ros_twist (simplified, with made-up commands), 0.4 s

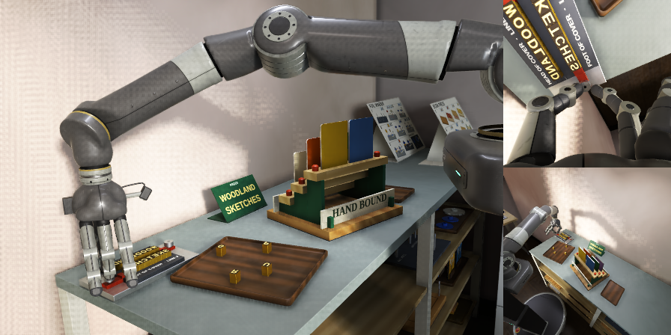R 799 74 938, -1 2 -100, -63 77 2, 13, tips 0 -19 176, 30 125 157, 0 17 178, -30 125 157. Base. Camera 293 763 1297, 27 -94 -21, -96 -26 -5

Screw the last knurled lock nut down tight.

twist: {linear: {x: -0.002, y: -0.002, z: -0.003}, angular: {x: 0.00, y: 0.00, z: 0.62}}
gripper: {position: 0.000}
thumb: {thumb_x: 0.000, thumb_y: 0.013, thumb_z: 0.000}
index: {index_x: 0.000, index_y: 0.000, index_z: 0.000}
middle: {middle_x: 0.000, middle_y: -0.016, middle_z: 0.000}
ring: {ring_x: 0.000, ring_y: 0.000, ring_z: 0.000}
cmd_vel: {linear: {x: 0.000, y: 0.000}, angular: {z: 0.000}}
